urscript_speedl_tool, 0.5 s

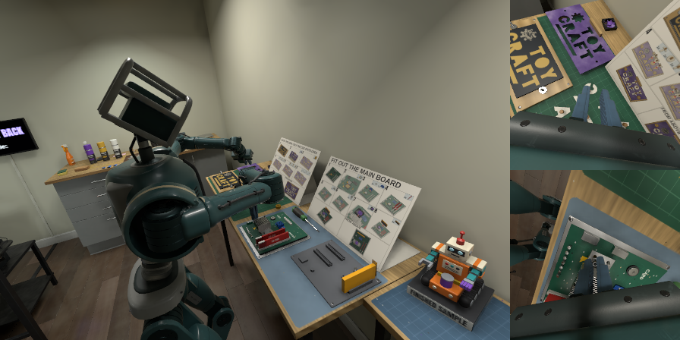R -79 583 925, 0 100 -1, 48 0 88, 8. L -103 456 1315, 21 75 63, 95 0 -31, 18. Base. Camera 643, -5 36 93, 99 13 0

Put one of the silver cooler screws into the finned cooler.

speedl(in_tool([0.005, 0.001, 0.021, -0.01, 0.01, 0.00]), a=5) # right
rq_move(255) # right
speedl(in_tool([0.000, 0.000, 0.000, 0.00, 0.00, 0.00]), a=5) # left
rq_move(214) # left
set_base([0.000, 0.000, 0.000])
